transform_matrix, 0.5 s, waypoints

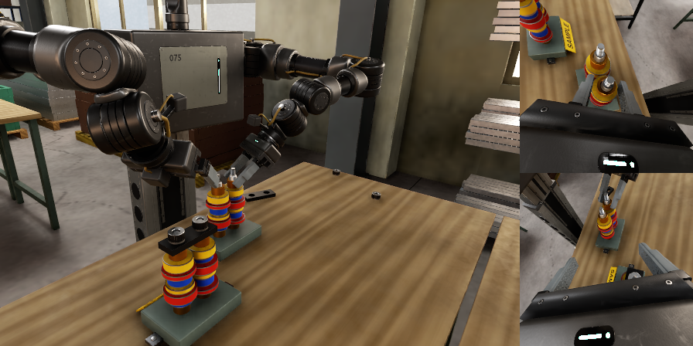R 466 -255 258, -40 63 -67, 84 54 0, 110. L 362 -52 167, -20 -72 -67, -96 26 0, 44. Base. Camera 1010 -574 518, -67 64 -37, 68 73 2
right matrix: -0.364 0.839 -0.405 0.466 0.559 0.544 0.625 -0.255 0.745 0.001 -0.667 0.258; gripper: 0.110
left matrix: -0.174 -0.965 -0.197 0.362 -0.647 0.263 -0.716 -0.052 0.742 0.003 -0.670 0.167; gripper: 0.044
base: 0.000 0.000 0.000

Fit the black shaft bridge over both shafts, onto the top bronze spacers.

right matrix: -0.364 0.839 -0.405 0.466 0.559 0.545 0.625 -0.256 0.745 0.002 -0.667 0.258
left matrix: -0.175 -0.965 -0.195 0.420 -0.648 0.262 -0.715 0.057 0.741 0.001 -0.671 0.258; gripper: 0.047
